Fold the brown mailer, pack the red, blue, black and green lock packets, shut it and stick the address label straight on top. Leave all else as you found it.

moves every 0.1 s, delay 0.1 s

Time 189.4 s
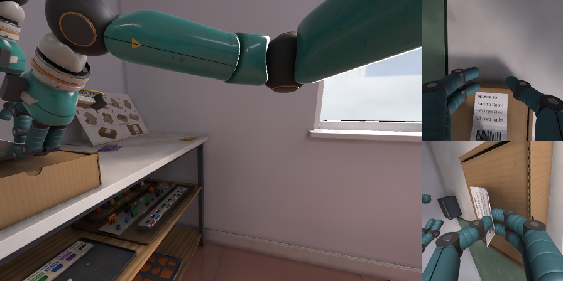C510 R422512324432569524560572465000t500492645i512505646m488506646e533478330 L391500337462592506534508594036t500527646i512474647m488474647e412431260

hold
L502502499499501499500
L513509495497506491500
L524517490495512483500
L527523488494514480500
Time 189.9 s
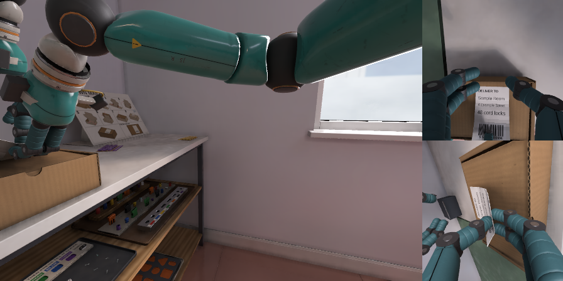C510 R422512324432569524560572465000t500492645i512505646m488506646e534478330 L395502335471596505541508591036t500527646i512474647m488474647e410432259

L526528489494512482500
L517529493496507489500
L507526498499503496500
L501520500
Rt500504498i500498499m500496498 L500515500
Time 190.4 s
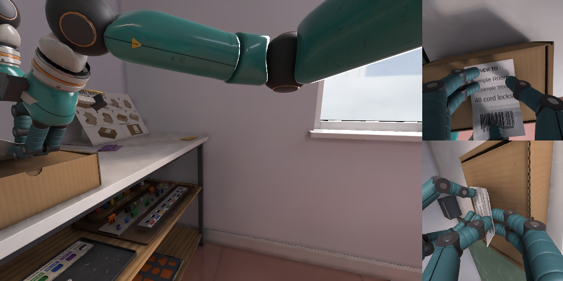C510 R422512324432569524560572465000t500492645i512505646m488506646e534478330 L405517331492600501555504583036t500527646i512474647m488474647e404439258

Rt500501500i500499500m500498500 L500509500
Rt500499500i500501500m500501500
Rt500498500i500502500m500502500 Lt500502501
Rt500497500i500504500m500503500
Rt500496500i500505500m500504500 Lt500503501
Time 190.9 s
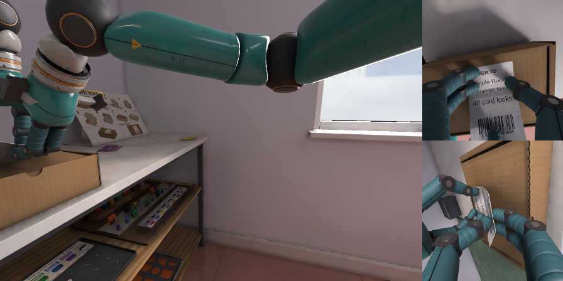C510 R422512325432569524560572465000t500491645i512506646m488508646e533478330 L405518331493600502555503583035t500526645i512474647m488473646e403440258

R499500500t500493500i500511500m500508500
Rt500494500i500512500 Lm500501501
Ri500511500m500505500
Rt500498500i500508500m500503500 Lt500504502
R501500498m500501500 Lm500501501
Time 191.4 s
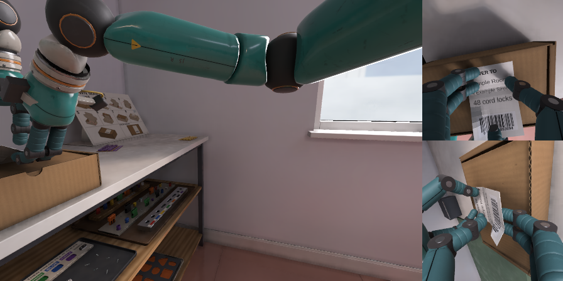C510 R422513325432569524560572465017t500483645i512517646m488518647e533478330 L405518331493600502555503583035t500526645i512474647m488474646e403440258

R506500497i500501500
R510500496i500497500 Lt500505502
R514499495i500496500 L499509499
R517498494t500494500i500502500m500506499 Lt500505501
R522497494499499499500t500486500i500512500m500517498 Lt500505501
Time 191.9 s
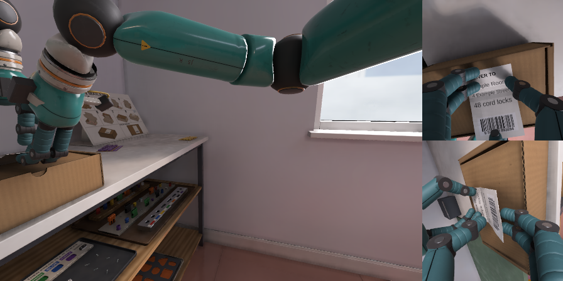C510 R426513323432569525560572465018t500482645i512518646m488517647e536479331 L406518331493600502555502583035t500526646i512474647m488475647e403440258

R528494499499499498500t500479500i500520500m500526498
R529488521498500495500t500483500i500517500m500519499e529481506
R527485541497500493500m500508500e529475505 Lm500497501
R526483550497500492500 Lt500502501
R525484550497500492500 Lm500496501
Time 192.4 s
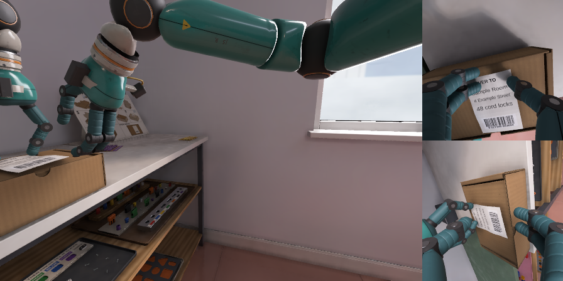C510 R441507333437574522565566463061t500461645i512538647m488540646e549472333 L405518331493600502555502583036t500529646i512474647m488476646e403440258

R521485543498500493500 Lt500501501
R516489534498500495500 Lm500496502
R508494519499500497500 Lm500496502
Lm500495502
hold
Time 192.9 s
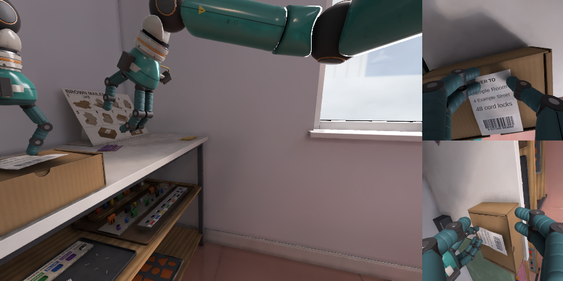C510 R450501350444581519571559461062t500460645i512539646m488539646e556466334 L405518332493600502555502583036t500528646i512474647m488476646e403440258

R499501500
Lt500501501m500494502
hold
R498501502 Lt500501500
R498502502 Lm500493502
Lt500501500
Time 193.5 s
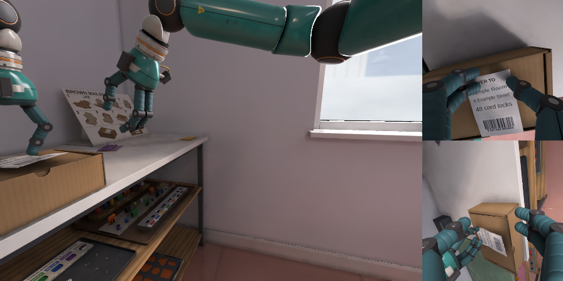C510 R450501350444581519571559461062t500460645i512539646m488539646e556466334 L405518332493600502555502583036t500528646i512474647m488476646e403440258

Lt500500501
Lm500492502
hold
Lm500492502
Lt500501500
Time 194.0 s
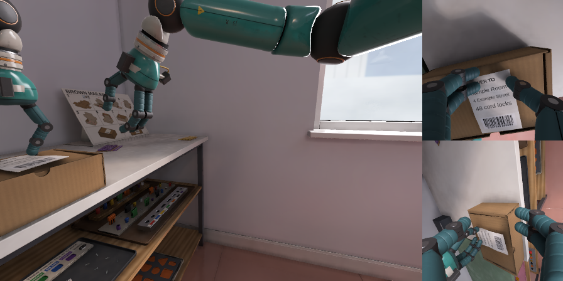C510 R450501350444581519571559461062t500460645i512539646m488539646e556466334 L405518332493600502555502583036t500527646i512474647m488475646e403440259

L497507498499499501500m500492502
L501498496499495501500
L507489494499490500500
L514491493501484500500t500499500m500496501e503485495
L518501492501481500500m500504499e505487497
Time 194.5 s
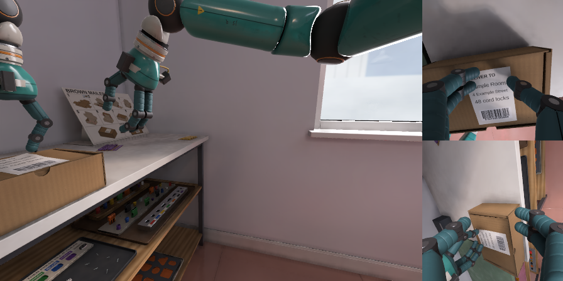C510 R450501350444581519571558461062t500460645i512539646m488539646e556466333 L408515330493600501546503589040t500528646i512474647m488468648e404438258

L512511494500487500500m500506499
L504515499
L500511500m500503499
L500506500
L503497499500500500500m500504500
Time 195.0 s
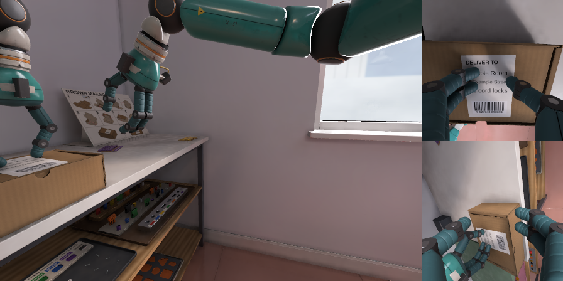C510 R450501350444581519571559461062t500460645i512539646m488539646e556466334 L412518328493600501532502595038t500527646i512474647m488471647e405436258

L508488497m500504500
L515491495m500502500
L519504493m500499500
L513512496m500499500
L504513499
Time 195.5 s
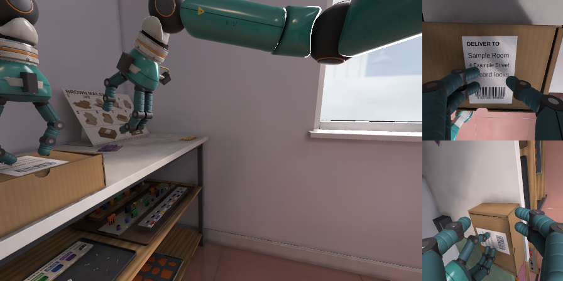C510 R450501350444581519571559461062t500460645i512539646m488539646e556466333 L419517326493600501532502595036t500527646i512474647m488474647e406433257

L500509500
L500505499
L504496498
L509487496
L515491495
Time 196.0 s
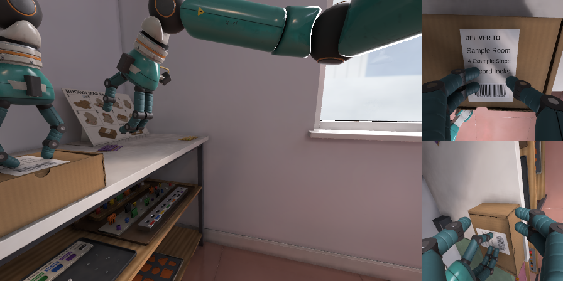C510 R450502350444581519571558461062t500460645i512539646m488539646e556466333 L420517325493600501532502595037t500527646i512474647m488474647e406433257

L518505493
L512513496
L504513500
L500509500
L500504499t500505500i500496500m500496500
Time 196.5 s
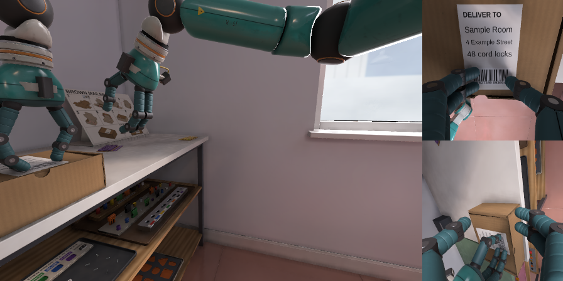C510 R450501350444581519571559461062t500460645i512539646m488539646e556466333 L426518323493600501532501595036t500527645i512474647m488473646e407432257

L500487497t500515500i500488500m500486500e502490496
L500470491t500519500i500487500m500482500
L498468472t500511500m500489500
L496479451t500503500m500497500
L495487442t500498500e470484456
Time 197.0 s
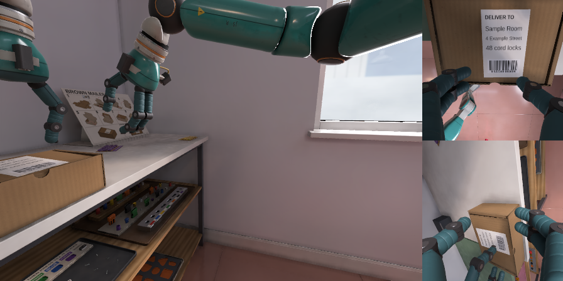C510 R450502350444581519571559461062t500460645i512539646m488539646e556466333 L425508314493600501532501595066t500543645i512462647m488459646e405424251

L496490440e466495454
L496491440e465504453
L496491442e469507453
L496493449e477505458
L497494460e484506467
